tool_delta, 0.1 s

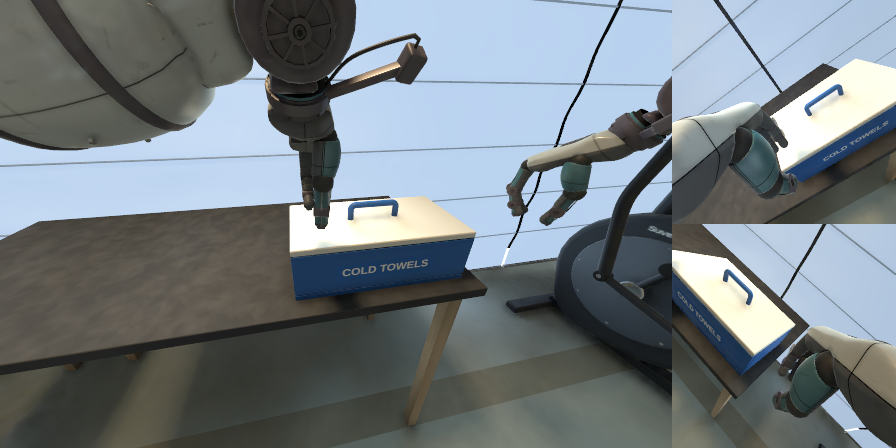R 421 206 432, 1 100 -1, -48 1 88, 29, tips 21 33 153, 30 83 155, 6 83 155. L -28 155 343, 0 100 0, 16 0 -99, 50, tips 21 -23 153, 30 -93 155, 6 -93 155. Base. Head -11 29. Camera 407, 0 48 88, 100 0 0

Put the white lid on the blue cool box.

done
